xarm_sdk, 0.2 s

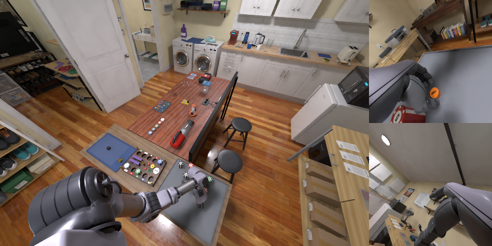R 317 -250 429, 88 0 -47, 47 0 88, 96, tips 15 -12 123, 26 105 124, 5 106 125, -16 106 122, -40 102 103. L 359 166 33, -1 0 -100, 17 99 0, 36, tips 15 -21 124, 23 -72 125, 5 -72 125, -11 -40 66, -27 -38 59. Base. Head 59 48. Camera 200 68 998, 34 57 -75, 86 -51 0
right.set_servo_cartesian([317.5, -250.3, 428.8, 118.2, 0.0, 89.9])
right.set_gripper_position(850)
right.move_thumb(15.0, -12.1, 123.1)
right.move_index(25.9, 105.4, 124.4)
right.move_middle(5.0, 106.4, 125.3)
right.move_ring(-16.1, 106.2, 121.7)
right.move_little(-39.7, 102.0, 103.2)
left.set_servo_cartesian([359.0, 166.3, 32.8, -179.9, -0.4, 170.1])
left.set_gripper_position(318)
left.move_thumb(14.9, -21.2, 124.1)
left.move_index(22.8, -72.2, 125.0)
left.move_middle(5.0, -72.1, 125.1)
left.move_ring(-11.3, -40.3, 66.1)
left.move_little(-27.0, -37.6, 59.4)
base.move(0.0, 0.0, 0.0)
head.move(59.2, 48.2)

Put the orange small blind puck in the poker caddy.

right.move_thumb(15.0, -12.0, 123.1)
right.move_ring(-16.1, 106.2, 121.8)
left.set_servo_cartesian([359.4, 166.2, 23.6, -179.9, -0.3, 170.1])
left.set_gripper_position(323)
left.move_thumb(15.0, -20.8, 124.1)
left.move_index(23.3, -72.8, 125.0)
left.move_ring(-11.4, -40.4, 65.9)
left.move_little(-27.3, -37.7, 59.2)
base.move(-0.1, 0.0, 0.0)
head.move(59.1, 48.2)
